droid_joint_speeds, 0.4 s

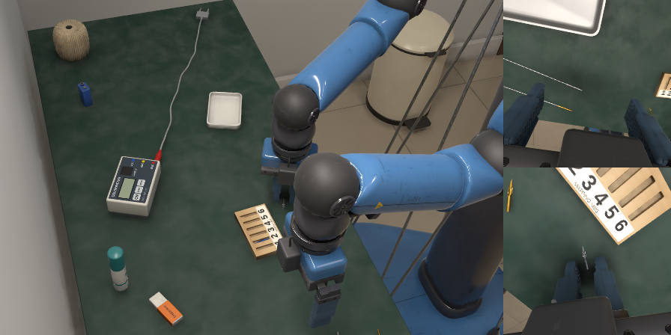R joints -33 1 86 0 -87 -31, 380 -18 13, 0 0 -100, 90 -43 0, 19. L joints 8 9 106 0 -115 -8, 470 271 176, 0 0 -100, 0 -100 0, 94. Torso joints 788. Camera 741 718 998, -24 -62 -75, -95 32 5

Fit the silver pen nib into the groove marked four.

[0.00, 0.00, -0.01, 0.00, 0.00, 0.00, 0.86, 0.00, 0.00, 0.00, 0.00, 0.00, 0.00, 0.00, 0.000]
